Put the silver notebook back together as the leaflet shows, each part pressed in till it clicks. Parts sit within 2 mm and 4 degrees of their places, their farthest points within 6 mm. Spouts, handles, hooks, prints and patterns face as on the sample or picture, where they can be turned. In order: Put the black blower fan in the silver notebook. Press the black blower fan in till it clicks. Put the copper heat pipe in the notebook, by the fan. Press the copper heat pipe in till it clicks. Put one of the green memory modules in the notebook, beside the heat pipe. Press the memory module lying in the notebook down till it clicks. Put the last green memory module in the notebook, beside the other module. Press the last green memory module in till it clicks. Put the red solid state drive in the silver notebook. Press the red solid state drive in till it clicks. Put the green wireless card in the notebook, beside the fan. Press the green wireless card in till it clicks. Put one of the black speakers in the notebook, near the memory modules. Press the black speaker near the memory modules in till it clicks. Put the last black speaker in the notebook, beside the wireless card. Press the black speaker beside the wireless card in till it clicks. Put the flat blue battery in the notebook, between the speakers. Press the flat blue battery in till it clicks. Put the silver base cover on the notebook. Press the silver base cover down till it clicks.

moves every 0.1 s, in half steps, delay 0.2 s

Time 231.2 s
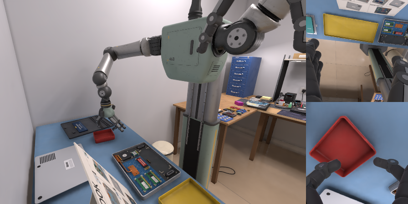C516 R432606452503600500599497489055t500463634i523599632m500536635r477603629e428494513 L539495315500600500436500577126t500576645i523426647m500426647r477426647e610415343

R363500570501444502500e499484503
R365500569501444502500e494494489
R367510568501444502500e487502469
R372520564501446502500
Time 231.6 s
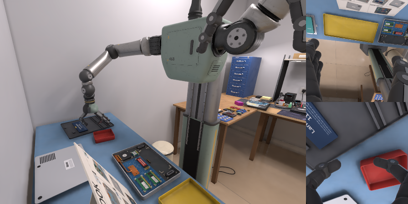C516 R402607467503600501595497531055t500463634i523603629m500536635r477603629e429490518 L539495315500600500436500577126t500576645i523426647m500426647r477426647e610415343

R390528556501454502500
R419532541503464501500
R456524524503478501500
R482514510
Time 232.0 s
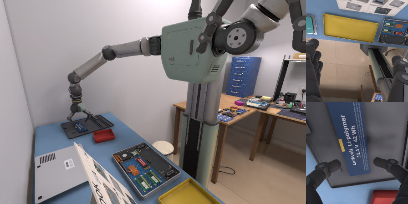C516 R376612480503600501578497563055t500463634i523603629m500536635r477603629e427492509 L539495315500600500436500577126t500576645i523426647m500426647r477426647e610415343

R497504503499498503500
hold
R504498501501500502500
hold
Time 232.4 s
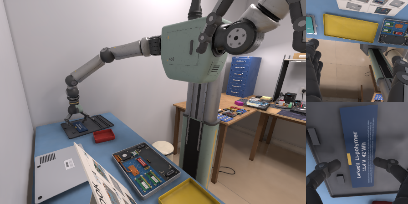C516 R372615482503600501573497568055t500463634i523603629m500536635r477603629e426496503 L539495315500600500437500577126t500576645i523426647m500426647r477426647e611415343

hold
hold
hold
R504498501
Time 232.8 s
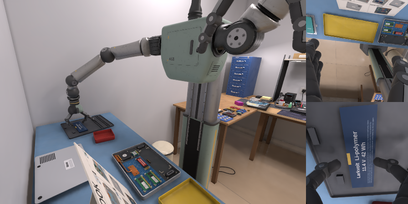C516 R372615482502600502573497568055t500463634i523603629m500536635r477603629e426496503 L539495315500600500436500577126t500576645i523426647m500426647r477426647e610415343

hold
R504498501
hold
hold
hold
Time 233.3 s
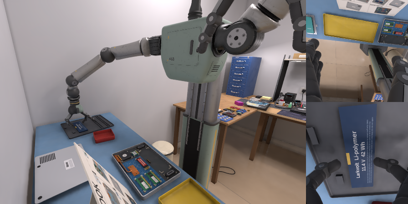C516 R372615482502600502573497568055t500463634i523603629m500536635r477603629e426496504 L539495315500600500436500577126t500576645i523426647m500426647r477426647e610415343

R504500501
R508506504
R510512505
R510514505
R507514502
R504516501
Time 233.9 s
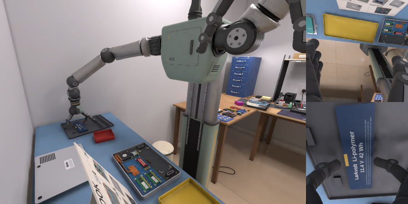C516 R373617483502600502573497568055t500463634i523603629m500536635r477603629e426497504 L539495315500600500436500577126t500576645i523426647m500426647r477426647e610415343

R504514499
R502512499
R503512501
hold
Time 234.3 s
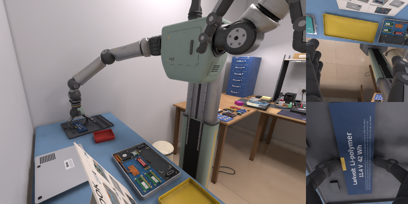C516 R374620483502600502573497568055t500463633i523603629m500536635r477603629e426499503 L539495315500600500436500577126t500576645i523426647m500426647r477426647e610415343

hold
R503510503t500498502m500499501
Rt500497502
R506510504t500497503
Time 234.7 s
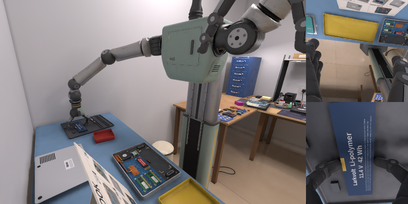C516 R374621482501600501573498568054t500464632i523603629m500536635r477603629e426499503 L540495315500600500436500577126t500576645i523426647m500426647r477426647e610415343

Rt500497503
Rt500501500m500497498
Rt500505497m500494496
Rm500497498
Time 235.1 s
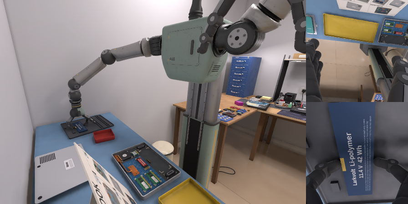C516 R374621482501600501573498568054t500464633i523603629m500536635r477603629e426499503 L540495315500600500436500577126t500576645i523426647m500426647r477426647e610415343

R506508504t500504500i500499501m500494499r500499501
Rt500511499i500494505m500481496r500495504
Rt500518495m500469488r500494505
Rt500521494i500494505m500467486r500494505
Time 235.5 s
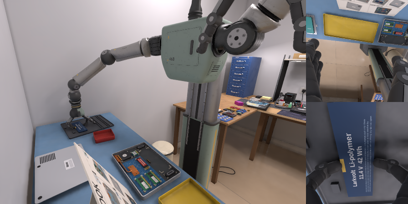C516 R373621482502600501573498568051t500465630i523603629m500534632r477602629e426500503 L539495315500600500436500577126t500576645i523426647m500426647r477426647e610415343

R504502505t500521492i500494505m500469484r500494505
R503496503i500494505m500469485r500494505
R506480504t500520492i500493505m500471486r500493505
R507462502t500517493i500493504m500475489r500493504
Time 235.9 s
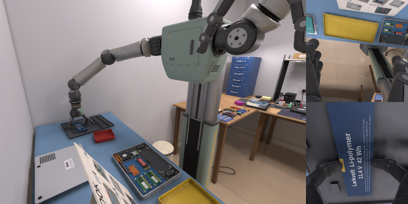C516 R374621482502600501573498568047t500466631i523596635m500531632r477595635e426500503 L539495315500600500436500577126t500576645i523426647m500426647r477426647e610415343

R514444493t500517493r500497502
R534438482500502500500i500495503r500496502
R567450461t500518493i500494504m500474488r500495503
R596466442500502500500t500519492i500493504m500473487r500496502
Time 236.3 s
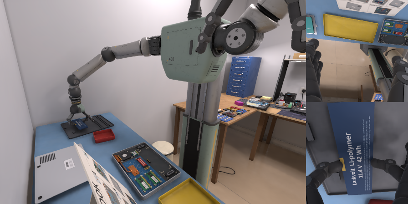C516 R376613482502600502573497568047t500467631i523588640m500531632r477589640e426494507 L539495315501600500437500577126t500576645i523426647m500426647r477426647e610415343

R613482430500502500500i500496502m500472487r500496502e505484520
R623492422499502498500
R629496420499502498500t500520491i500498500m500471485r500496502
R629498422
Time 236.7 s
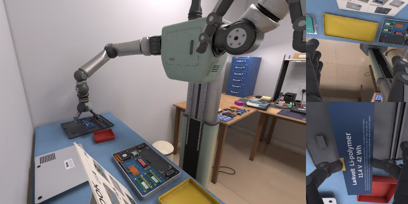C516 R397606469501600502574498567046t500467631i523581644m500531632r477584642e428488516 L539495315500600500436500577126t500576645i523426647m500426647r477426647e610415343

R627498421499502498500i500497501m500470485r500496502
R626500424501504497500e483514440
R626498424e482514426
R626498424500502500500e484518414
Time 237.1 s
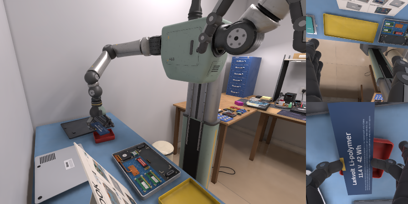C516 R425606451502600502576497565046t500467631i523579644m500531632r477580644e427491512 L539495315501600500436500577126t500576645i523426647m500426647r477426647e610415343

R626500424
R626498424499502498500
R626498424499504498500
R626498424e517534369
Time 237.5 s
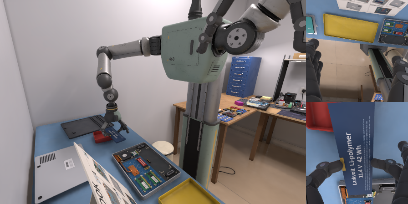C516 R452606434502600502576497564046t500467631i523578645m500531632r477579645e424495493 L539495315500600500436500577126t500576645i523426647m500426647r477426647e610415343

R626500425499502498500e532534363
R626500424499502498500e547534362
R624510426
R621520427500502500500e573530370
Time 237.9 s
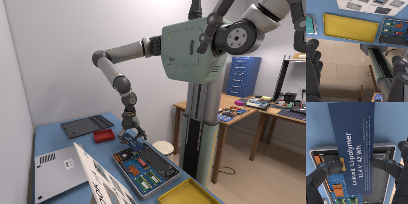C516 R479606417503600502578497563046t500467631i523578645m500531632r477579645e428503465 L539495315500600500437500577126t500576645i523426647m500426647r477426647e610415343

R600526441e571514390
R574528457499502498500e561516425
R544524476
R516512492
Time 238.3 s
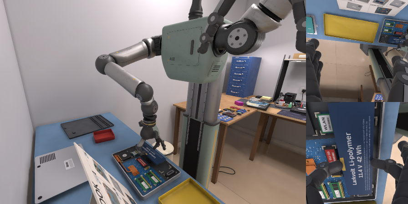C516 R503611402503600503579496562046t500467631i523578645m500531632r477579645e442509437 L540495314500600500436500577126t500576645i523426647m500426647r477426647e610415343

R503504501498500501500
hold
hold
hold
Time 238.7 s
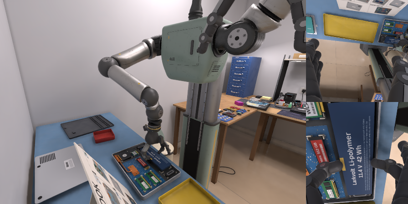C516 R507614400503600502579496561046t500467631i523578645m500531632r477579645e447512432 L539495315500600500437500577126t500576645i523426647m500426647r477426647e610415343

hold
hold
R497498503
hold
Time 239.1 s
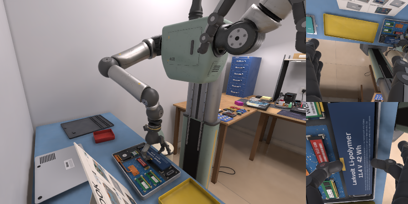C516 R507614400503600502579496561046t500467631i523578645m500531632r477579645e448512432 L540495315500600501436500577126t500576645i523426647m500426647r477426647e610415343

R498498505
hold
hold
hold
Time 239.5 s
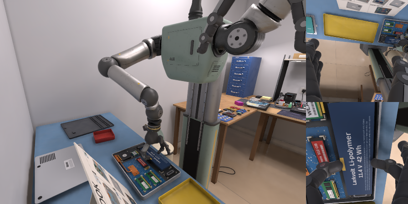C516 R507614400503600502579496561046t500467631i523578645m500531632r477579645e447512433 L539495315500600500437500577126t500576645i523426647m500426647r477426647e610415343

R501500502
R499502503
R499504504
R499506504
R499504504
R499502504
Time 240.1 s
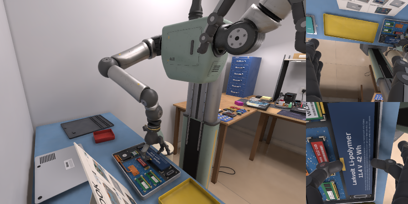C516 R507615400503600502579496561046t500467631i523578645m500531632r477579645e447512433 L539495315500600500436500577126t500576645i523426647m500426647r477426647e610415343

R501500502
hold
R501498502
hold
